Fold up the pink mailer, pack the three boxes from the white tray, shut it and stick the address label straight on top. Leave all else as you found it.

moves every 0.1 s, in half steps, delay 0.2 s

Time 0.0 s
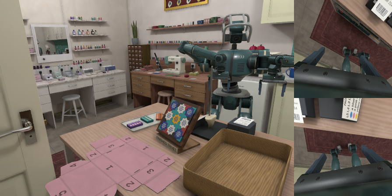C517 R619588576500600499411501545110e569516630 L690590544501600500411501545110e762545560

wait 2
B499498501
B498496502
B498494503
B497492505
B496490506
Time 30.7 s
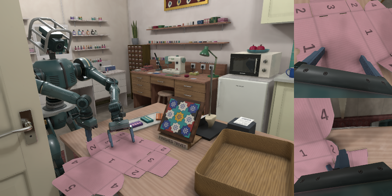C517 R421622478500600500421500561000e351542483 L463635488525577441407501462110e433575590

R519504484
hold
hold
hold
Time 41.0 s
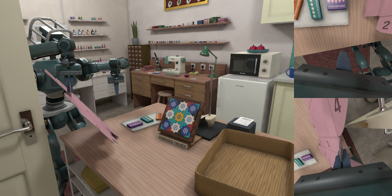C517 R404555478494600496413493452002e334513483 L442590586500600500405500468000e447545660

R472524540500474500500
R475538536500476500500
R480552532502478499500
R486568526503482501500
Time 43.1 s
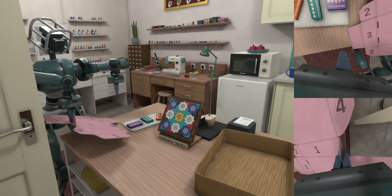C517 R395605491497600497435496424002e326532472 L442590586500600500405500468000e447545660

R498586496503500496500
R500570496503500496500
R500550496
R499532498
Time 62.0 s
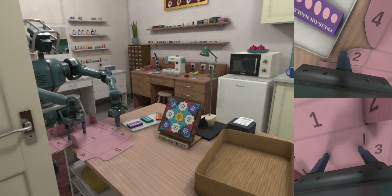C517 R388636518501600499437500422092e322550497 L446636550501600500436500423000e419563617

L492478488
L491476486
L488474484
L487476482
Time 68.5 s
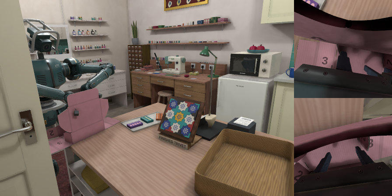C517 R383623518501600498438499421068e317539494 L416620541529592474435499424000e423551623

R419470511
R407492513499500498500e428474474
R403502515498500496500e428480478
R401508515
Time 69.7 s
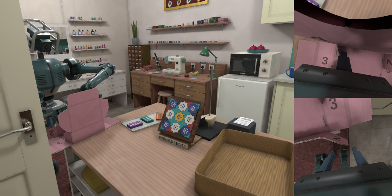C517 R340628521509599493438500421058e283541482 L416620541530592474435500424000e423551623

R527504430
R542500443
R548500460
R532502478502500499500
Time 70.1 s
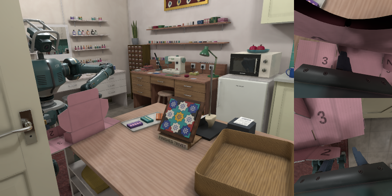C517 R342632507510599493438500421058e276546481 L416620541530592474435500424000e423551623

R514502491
R504502498
hold
hold
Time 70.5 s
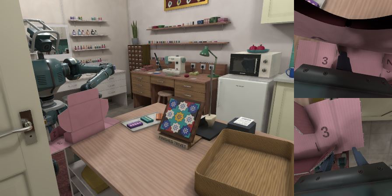C517 R349632501510599494438501421058e279546481 L416620541530592474435500424000e423551623

hold
R504504498
R505504497
hold
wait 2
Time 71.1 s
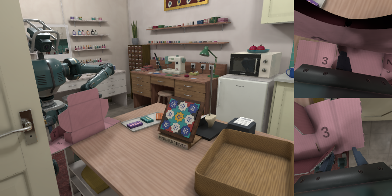C517 R349632501511599494438501421058e280546481 L416620541530592474435500424000e423551623

R527500492504502503500
R552496489510502502500
R562496506514502502500
R557498528515500504500
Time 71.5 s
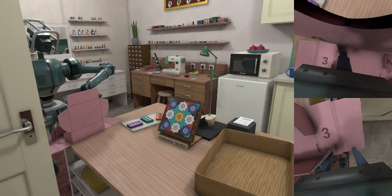C517 R352632500510599495438502422057e284546481 L416620541530592474435500424000e423551623

R545506543515500504500
R529512548512500503500
R514514544509500500500
R504512536
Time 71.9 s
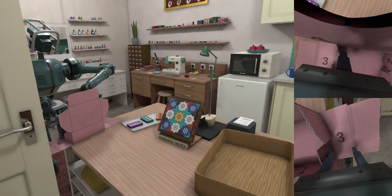C517 R362631506508600505438509422057e292548483 L416620541530592474435500424000e423551623

R498508528
R496506520e508494503
R498504510
hold
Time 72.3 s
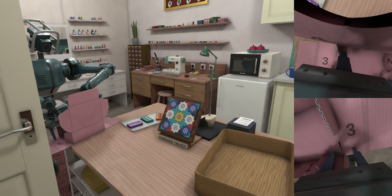C517 R364633514508599509437512423057e295549483 L416620541530592474435500424000e423551623

hold
hold
hold
R515504471495498504500
R525506444491496509500
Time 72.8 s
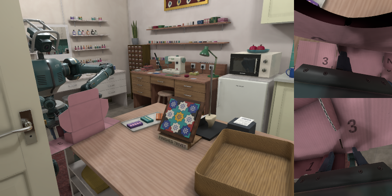C517 R363633516508599509437512423058e296548484 L416620541530592474435500424000e423551623

R514504431487496510500
R497502428486498509500
R479494428484504494500
R466484428481512478500
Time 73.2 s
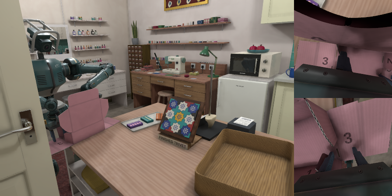C517 R366634506503600503439504421058e299548484 L416620541530592474435500424000e423551623

R461480430482514471500 L503536505
R461480432481514469500
R461486432481514469500
R458494434483512473500e406502502
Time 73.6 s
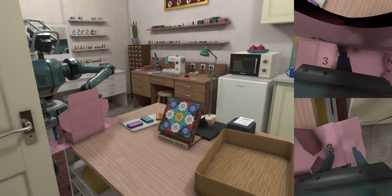C517 R359630490515598489434502425058e284546481 L416620541530592474435500424000e423551623

R455502433487508482500
R458510434493504490500
R466528445497502495500
R474544459
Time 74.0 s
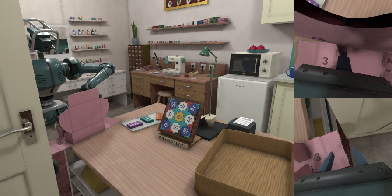C517 R349628475532591475428506431058e263546482 L416620541530592474435500424000e423551623

R487546477
R498538492
R504522500
hold
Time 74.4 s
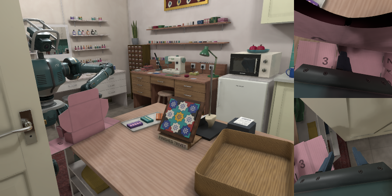C517 R342636466535590473428507431058e259550482 L416620541530592474435500424000e423551623

hold
hold
R506506499
R510510502
R512510507
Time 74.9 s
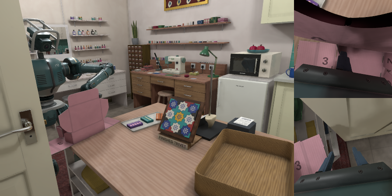C517 R343638466535590473428507431058e260551482 L416620541530592474435500424000e423551623

R511504510
R508502507
hold
hold
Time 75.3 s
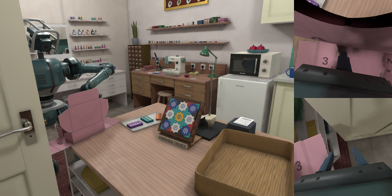C517 R344639468535590473428507431058e261551482 L416620541530592474435500424000e423551623

R504502500
hold
hold
R505502502
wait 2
R505490502
R506478504
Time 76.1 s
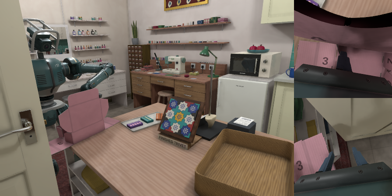C517 R345639469534590473428507431057e262551482 L416620541530592474435500424000e423551623

R509472505504498500500
R511470504510496498500
R514464507513492494500
R519460511514488493500
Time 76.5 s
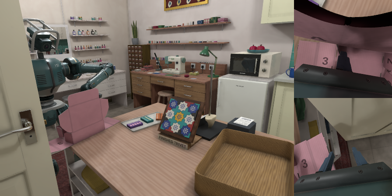C517 R345634469534591475428508431057e261550482 L416620541530592474435500424000e423551623

R524456518517484494500
R529454524523484492500
R538452535527486487500
R547454544532490483500
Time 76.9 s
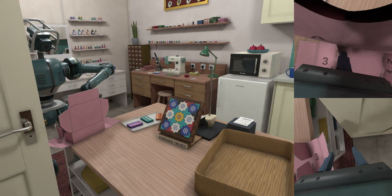C517 R349623473542591492437522425057e257547483 L417620541530592474435500424000e423551623

R556462553535494477500
R557470555533498476500
R537484536522500485500
hold
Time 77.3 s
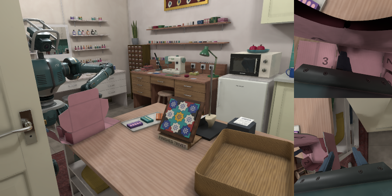C517 R358615483554583514446546430057e258547483 L416620541530592474435500424000e423551623

hold
hold
R533492518505500496509
R563482539512500492517
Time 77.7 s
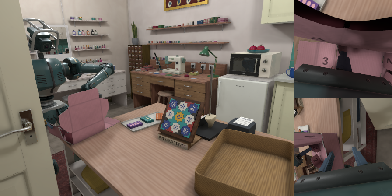C517 R361613486557580519449553433057e258548482 L416620541530592474435500424000e423551623

R567492555509500491500e552492493 Le498516496
R559508561502502495500
R549524561494504501500
R541534554485504505500
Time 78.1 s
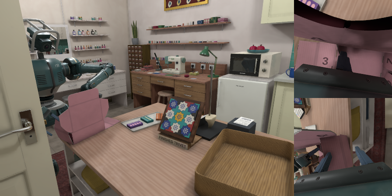C517 R374611497562575523452559436074e269547481 L417620541530592474435500424000e423551623

R529538537475504507500
R517536523469506510494
R510536511462506513500
R504534500460506514500
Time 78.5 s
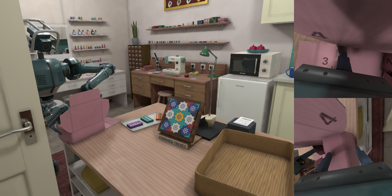C517 R381618506559580507447546429069e283543481 L417620541530592474435500424000e423551623

R503520496474504510500
hold
hold
hold
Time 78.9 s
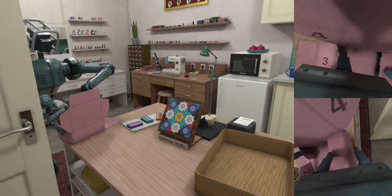C517 R381621507554584490442528423068e290544482 L417620541530592474435500424000e423551623

R499510494493500508482
R497510493486502513500e528484509
R494510492483502515500e531482510
R491512491483502515490 L501534506
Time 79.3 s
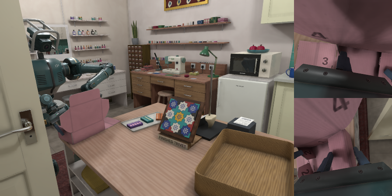C517 R381622507552585488442524422060e292543483 L417620541530592474435500424000e423551623

R493520490485502516500 L501516506
R493530490486502518500 L501498506506504504540
R493536490487500519500 L495494509512532503540
R491540491489500519490 L493496512519562502540e504484518
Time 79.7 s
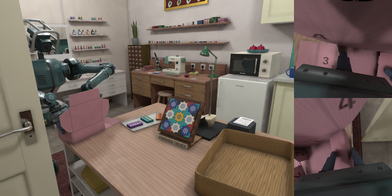C517 R381623507543587477439509421047e300540485 L416619542529593475434500425003e423550624

R489542492493502512500 L491498513521576503540e503484512
R489542490496502506500 L491498513523578502540e502488508
R489546490498502505500 L491500513523578502540e500494500
R489548490498502505500 L493500512523580502539e498492496
